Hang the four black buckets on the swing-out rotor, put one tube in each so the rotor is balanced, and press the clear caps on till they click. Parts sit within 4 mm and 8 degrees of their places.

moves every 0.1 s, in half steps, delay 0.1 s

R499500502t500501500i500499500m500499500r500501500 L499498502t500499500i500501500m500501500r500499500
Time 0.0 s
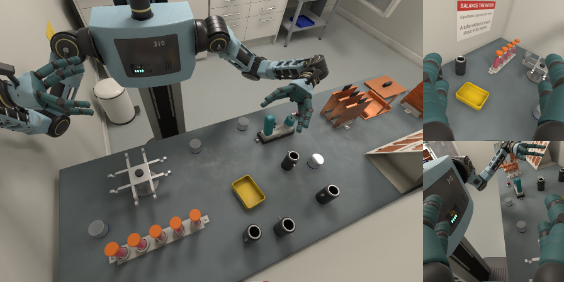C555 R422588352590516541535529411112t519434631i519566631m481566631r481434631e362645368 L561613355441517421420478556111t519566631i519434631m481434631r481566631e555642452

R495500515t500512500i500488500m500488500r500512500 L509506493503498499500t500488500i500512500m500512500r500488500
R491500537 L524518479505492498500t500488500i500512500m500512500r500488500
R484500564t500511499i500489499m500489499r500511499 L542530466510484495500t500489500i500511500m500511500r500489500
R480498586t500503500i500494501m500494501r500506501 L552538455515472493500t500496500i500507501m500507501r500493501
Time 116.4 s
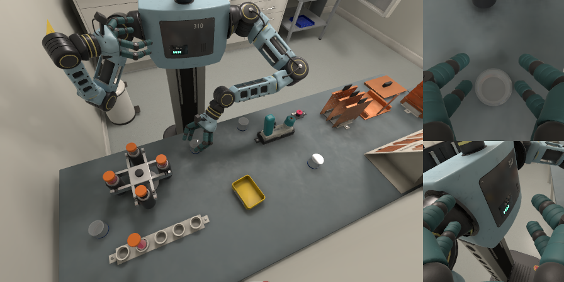C555 R446588412572515568562529427085t519449631i519551631m481551631r481449631e394649405 L489671365449571451431500573055t519536631i519465631m481465631r481535631e587625423

L499502502t500488500i500512500m500512500r500488500
Lt500499500i500501499m500502499r500498499
Lt500500499i500503498m500506498r500494498
Lt500497498i500508497m500513496r500487496
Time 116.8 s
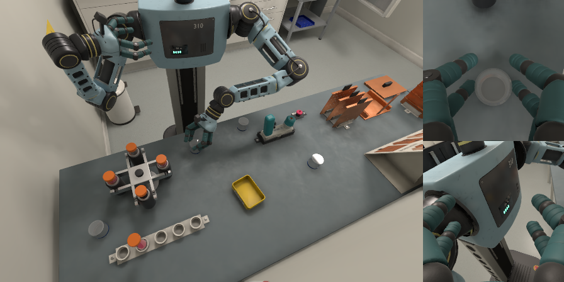C555 R446588412572515568562529427085t519449631i519551631m481551631r481449631e394649405 L489671365449571451431500573036t519526631i519474631m481470631r481530631e587625423

Lt500493498i500513497m500517496r500483496
hold
L501496503
L499478502i500502499
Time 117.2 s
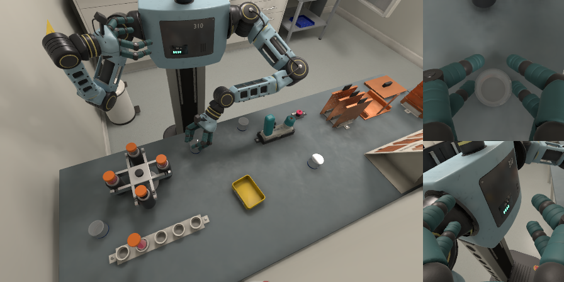C555 R446588412572515568562529427085t519449631i519551631m481551631r481449631e394649405 L489671365449571451431500573020t519521629i519484628m481471631r481529631e587625423

L492454499e498476482
L469426491
L443410482500502500500
L418404473500504500500
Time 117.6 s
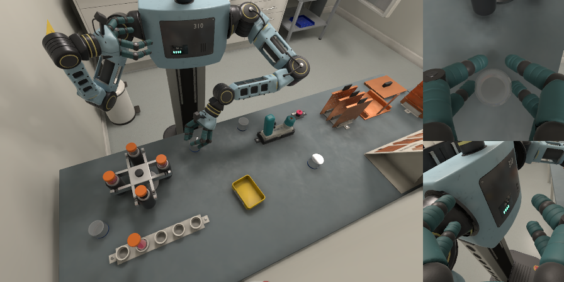C555 R446588412572515568562529427085t519449631i519551631m481551631r481449631e394649405 L487664364449571451431500573017t519520629i519486627m481471631r481529631e585621418

L403406468500506500500
L394410465498506499500
L389414465498506499500
L387418465
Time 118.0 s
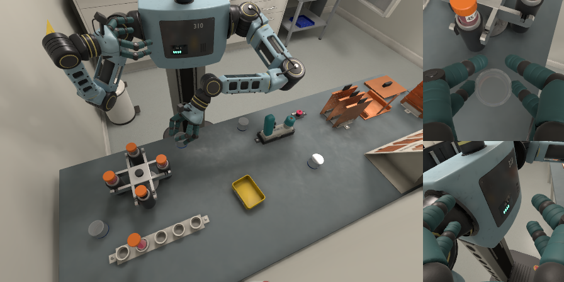C555 R446588412572515568562529427085t519449631i519551631m481551631r481449631e394649405 L472649359448571453433500574017t519520629i519486627m481471631r481529631e571616405

L387420465499506502500
L385422464
L384426461499506502500
L386438462
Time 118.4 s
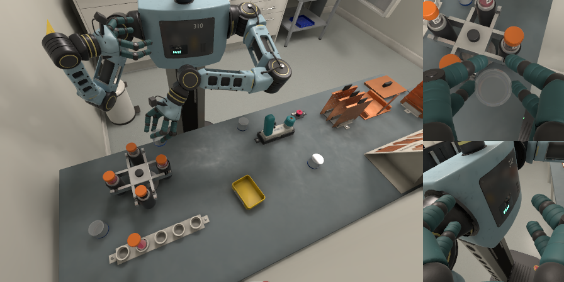C555 R446588412572515568562529427085t519449631i519551631m481551631r481449631e394649405 L453637352446571454435500576017t519520629i519486627m481471631r481529631e553610397

L392458464497504501500
L416488473
L443512482497502501500
L471518492
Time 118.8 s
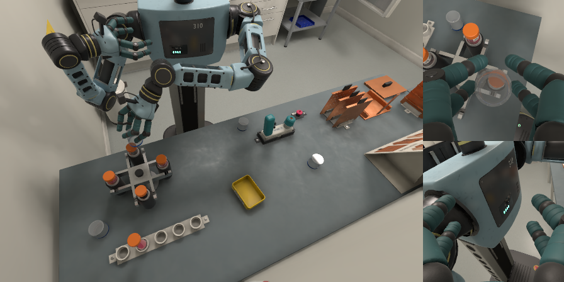C555 R446588412572515568562529427085t519449631i519551631m481551631r481449631e394649405 L437631346445571456437500578017t519520629i519486627m481471631r481529631e538606394

hold
L498506499
hold
hold
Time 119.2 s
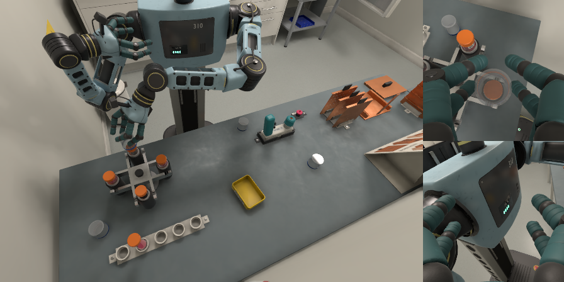C555 R446588412572515568562529427085t519449631i519551631m481551631r481449631e394649405 L434633345445571456437500578017t519520629i519486627m481471631r481529631e536606394

hold
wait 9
L503502503
L505506504
L505518504
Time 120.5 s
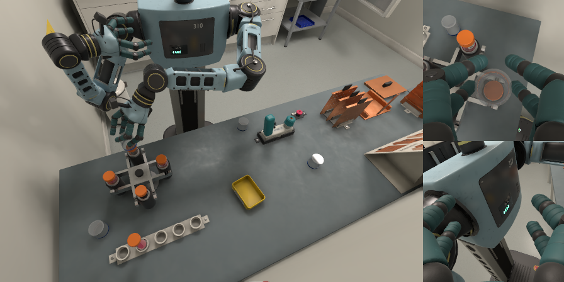C555 R446588412572515568562529427085t519449631i519551631m481551631r481449631e394649405 L434634345445571455437500578017t519520629i519486627m481471631r481529631e536606394

L503530503
L503544503
L501554503502500501500
L503552503
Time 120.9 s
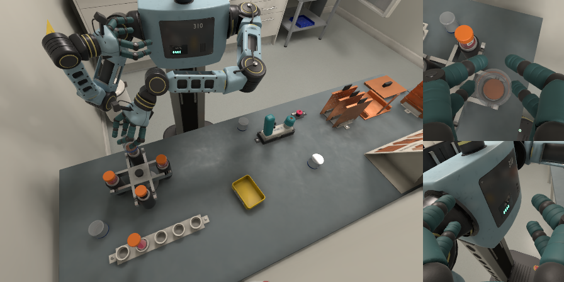C555 R446588412572515568562529427085t519449631i519551631m481551631r481449631e394649405 L435638345445570455437500578017t519520629i519486627m481471631r481529631e537608395

L503544503
L503528503
hold
L501504503
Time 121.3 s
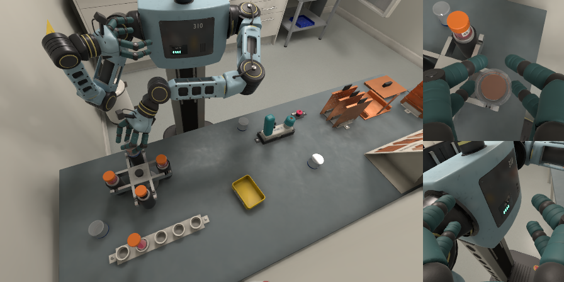C555 R446588412572515568562529427085t519449631i519551631m481551631r481449631e394649405 L435646345445571456437500578017t519520629i519486627m481471631r481529631e537612396

hold
hold
hold
hold
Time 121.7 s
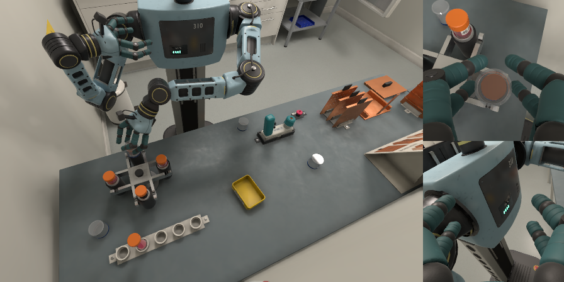C555 R446588412572515568562529427085t519449631i519551631m481551631r481449631e394649405 L435646345445571456437500578017t519520629i519486627m481471631r481529631e537612396

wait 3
L501500503
Lt500503501i500495502m500511498r500489498
Lt500511502i500485504m500501500r500499500
Lt500516502i500479503m500493500r500507500
L501488503t500513501i500482502m500492500r500508500
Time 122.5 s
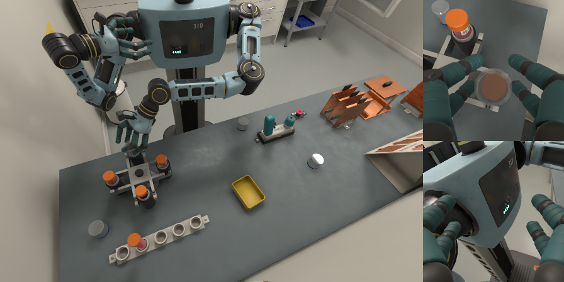C555 R446588412572515568562529427085t519449631i519551631m481551631r481449631e394649405 L435646345445571456437500578032t519527630i519478630m481470631r481530631e537612396

L501474503m500492500r500509500
L501464503m500496500r500504500
L503464503m500499500
L503474503
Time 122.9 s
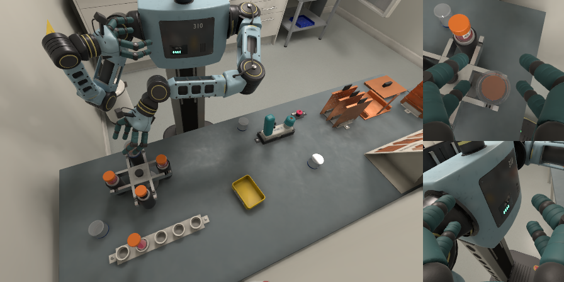C555 R446588412572515568562529427085t519449631i519551631m481551631r481449631e394649405 L435642345445571456437500578056t519537631i519464631m481463631r481537631e537610395

Li500499500
hold
hold
hold
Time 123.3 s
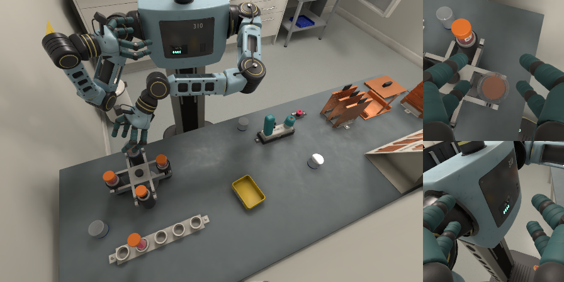C555 R446588412572515568562529427085t519449631i519551631m481551631r481449631e394649405 L435640345445571456437500578057t519537631i519463631m481463631r481537631e537609395

Lt500494500i500506500m500506500r500494500
L501498503t500488500i500512500m500512500r500488500
Lt500488500i500512500m500512500r500488500
L500498500t500488500i500512500m500512500r500488500
Lt500498500i500502500m500502500r500498500
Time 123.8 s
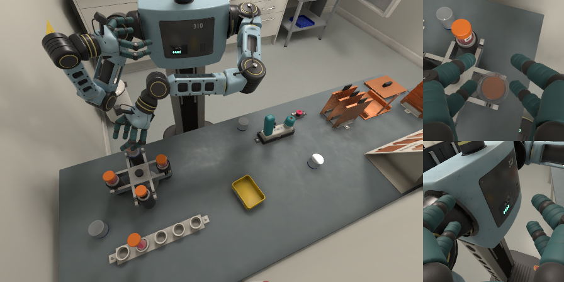C555 R446588412572515568562529427085t519449631i519551631m481551631r481449631e394649405 L435640345445571456437500578032t519524631i519475631m481475631r481525631e537609395

Lt500496499i500507498m500507498r500493498
L501498503t500496500i500505500m500505500r500495500
Lm500504500
Lm500503501r500497501
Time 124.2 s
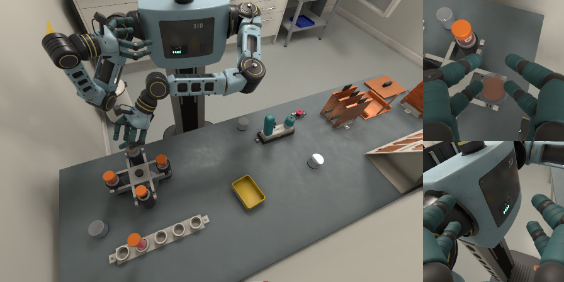C555 R446588412572515568562529427085t519449631i519551631m481551631r481449631e394649405 L435640345445571456437500578021t519519631i519481631m481480631r481520631e537609395

Lt500497499i500506499m500505499r500495499
Lt500500501i500501500m500500501r500499500
Lt500501500m500500501
Lm500499500
L503504503
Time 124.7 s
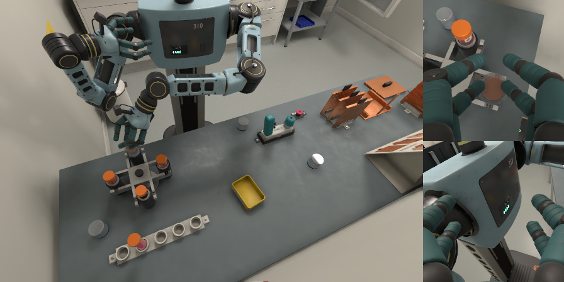C555 R446588412572515568562529427085t519449631i519551631m481551631r481449631e394649405 L435640345445571456437500578018t519518631i519483631m481482631r481518631e537609395

L501508503
L502518501i500499500
L500524500
L498528499
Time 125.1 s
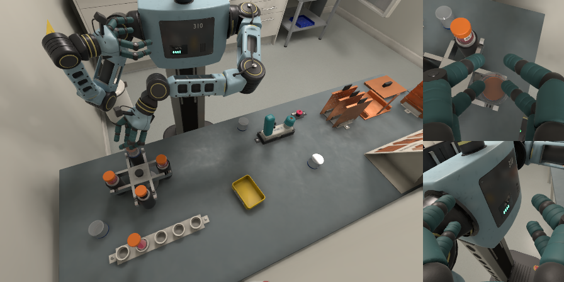C555 R446588412572515568562529427085t519449631i519551631m481551631r481449631e394649405 L435642345444570456437500578020t519519631i519482631m481482630r481518631e537610395

L499536497
L499536497m500500501
Lr500501501
L499534496m500501502
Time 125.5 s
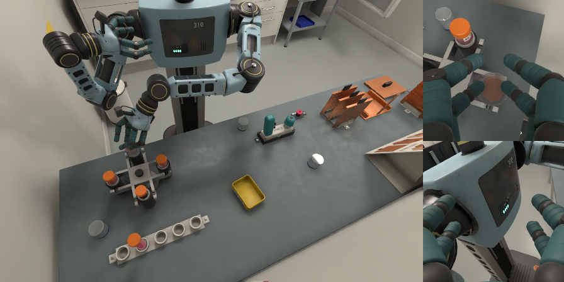C555 R446588413572516568562529427085t519449631i519551631m481551631r481449631e395649405 L434642345444570455438500578020t519519631i519482631m481481630r481517630e537610395

L499532496503500499500r500501502
L501522498
L502508501m500501502
L502494501m500501502r500501502
L503484503m500501502
L503482503
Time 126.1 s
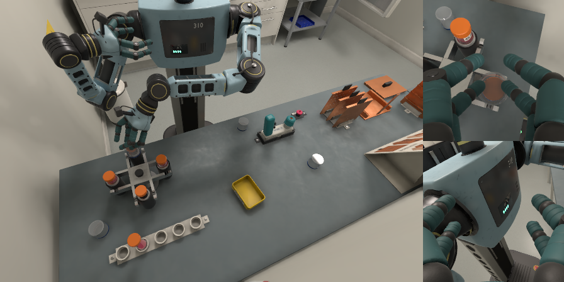C555 R446589412572515568562529427085t519449631i519551631m481551631r481449631e394649405 L435642345445571456437500578020t519519631i519482631m481482632r481518632e537610395

hold
Lm500500499r500500499
hold
L501498503m500499499
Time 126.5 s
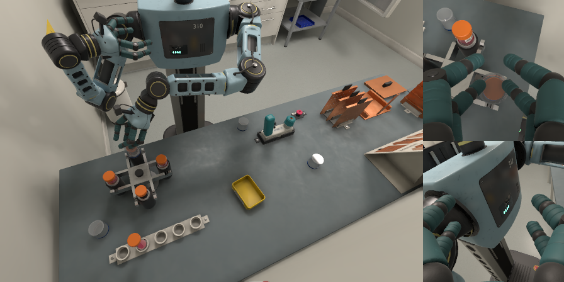C555 R446588412572515568562529427085t519449631i519551631m481551631r481449631e394649405 L435640345445571456438500578020t519519631i519482631m481483632r481518632e537609395

hold
hold
hold
L511480504t500512500i500488500m500488500r500512500
L527466503500498500500t500524500i500476500m500476500r500524500
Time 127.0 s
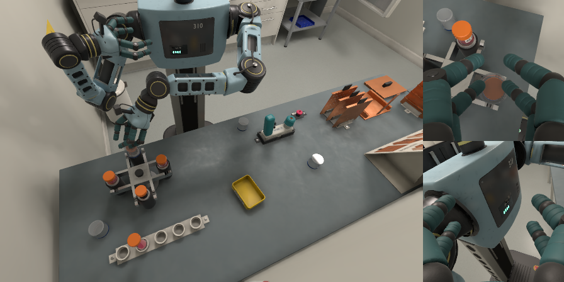C555 R446588412572515568562529427085t519449631i519551631m481551631r481449631e394649405 L435639345444571456438500578025t519521631i519480631m481480632r481521631e538609395

L561462502500492500500t500529500i500470500m500470499r500530499
L594472503500486500500i500477500m500477499r500523499
L624488503500480500500
L638500504500476500500e611518522
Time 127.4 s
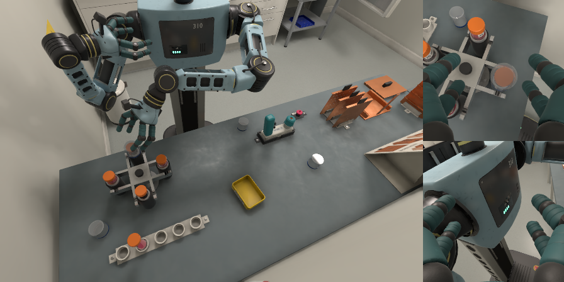C555 R446588412572515568562529427085t519449631i519551631m481551631r481449631e394649405 L447635345447570453433500574081t519549631i519452632m481452631r481549631e548607395

L643512504500476500500r500502500e612520531
L645518504501474498500t500501500
L645522504501474498500
L647522505501474498500
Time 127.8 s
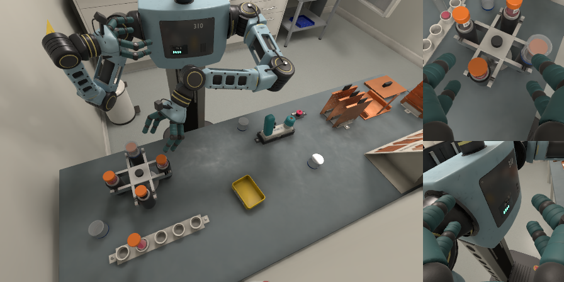C555 R446588412572515568562529427085t519449631i519551631m481551631r481449631e394649405 L467636346453570446425500566084t519550631i519450631m481450631r481551631e562610399

L647524505501476498500
L647524505501476498500
L645524504500474500500
L645524504500474500500
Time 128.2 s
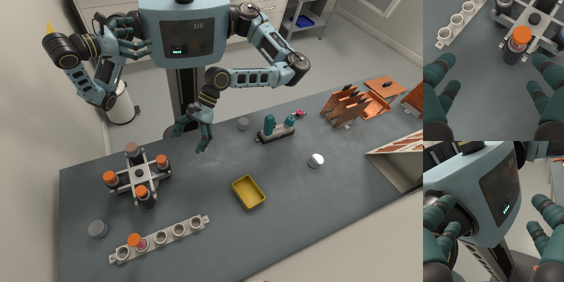C555 R446588412572515568562529427085t519449631i519551631m481551631r481449631e394649405 L493640346462570440415500553084t519551631i519450631m481450631r481551631e583612412

L645524502500474500500
L647524503501474498500
L645524502501474498500
L645524504501474498500
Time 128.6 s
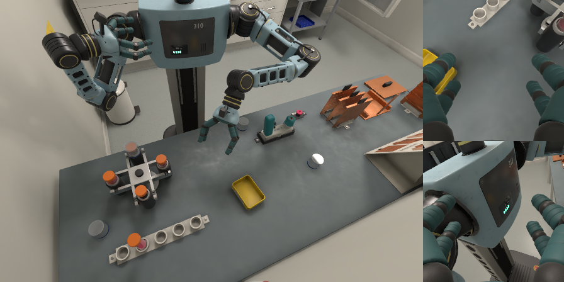C555 R446588412572515568562529427085t519449631i519551631m481551631r481449631e394649405 L516644347470570435409500541084t519551631i519450631m481450631r481551631e595612426

L645522504501474498500
L644522506501476498500
L645522504501476498500
L643522504500474500500
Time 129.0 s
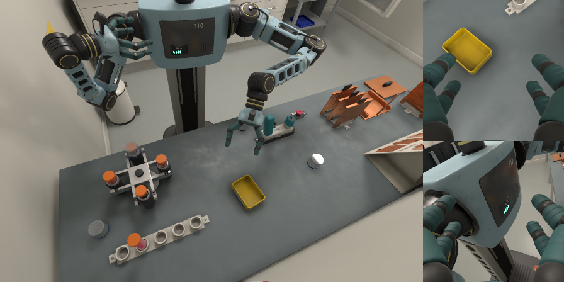C555 R446588412572515568562529427085t519449631i519551631m481551631r481449631e394649405 L537648347478570432405500530084t519551631i519450631m481450631r481551631e601610437

L643522504500474500500
L643522504500474500500
L645522504501474498500
L643522504501474498500
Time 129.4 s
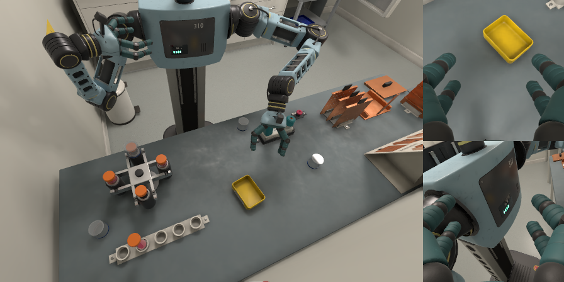C555 R446588412572515568562529427085t519449631i519551631m481551631r481449631e394649405 L563652348489571430401499515084t519551631i519450631m481450631r481551631e606606453

L643522504501474498500
L643522504498474499500
L645522504498474499500
L644520506498474499500
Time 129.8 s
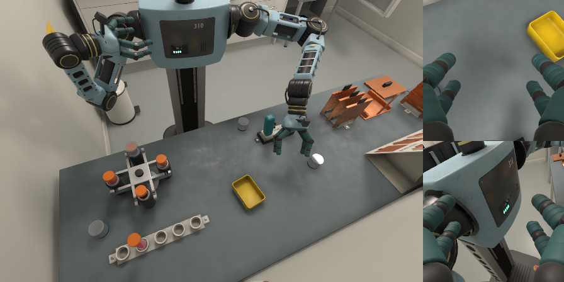C555 R446588412572515568562529427085t519449631i519551631m481551631r481449631e394649405 L583655348498570429400499503084t519551631i519450631m481450631r481551631e607604458

L642520506501474498500
L638520504501476498500
L619518504501482498500
L596514504501488498500
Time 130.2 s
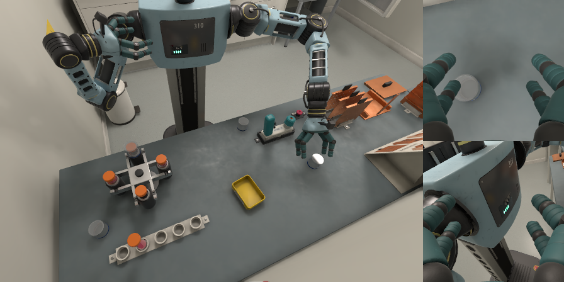C555 R446588412572515568562529427085t519449631i519551631m481551631r481449631e394649405 L608659349508571430401500488084t519551631i519450631m481450631r481551631e607602462

L562508505
L533502503498496499500
hold
hold
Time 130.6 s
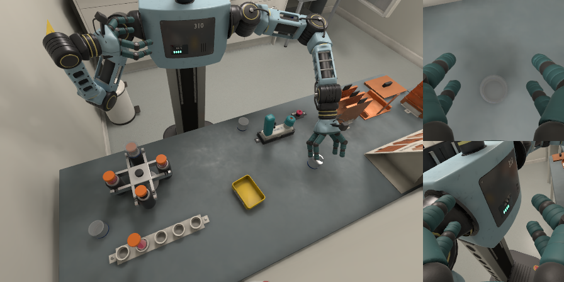C555 R446588412572515568562529427085t519449631i519551631m481551631r481449631e394649405 L616660349510570430401500486084t519551631i519450631m481450631r481551631e607602462

hold
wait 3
L494500500
hold
hold
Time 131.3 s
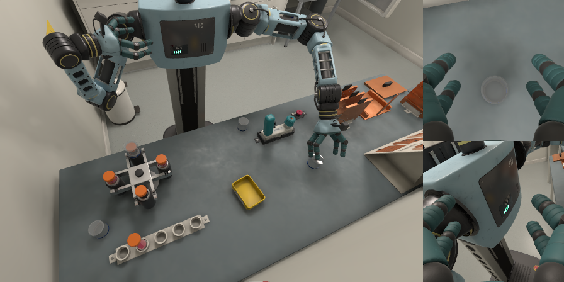C555 R446588412572515568562529427085t519449631i519551631m481551631r481449631e394649405 L616660349510570429401500485084t519551631i519450631m481450631r481551631e607603462

hold
hold
L497518503t500494500i500505500m500506500r500494500
L497540503503500499500t500488500i500511500m500512500r500487500
L497556503t500488500i500511500m500512500
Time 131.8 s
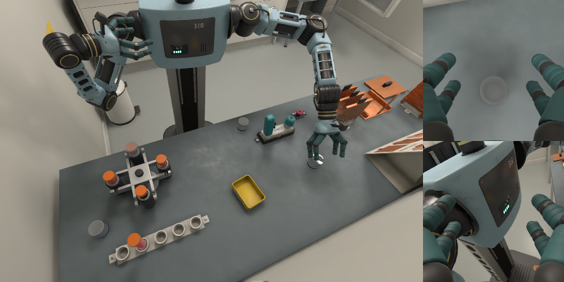C555 R446588412572515568562529427085t519449631i519551631m481551631r481449631e394649405 L616662349510570430401500485079t519547631i519452631m481452631r481548631e607603462

L497558503t500495500i500510500m500505500r500495500e498512480
L497542503t500496500i500504500m500505500r500495500
Lt500498500i500501500m500502500r500498500
Lt500494500i500506500m500509500r500491500
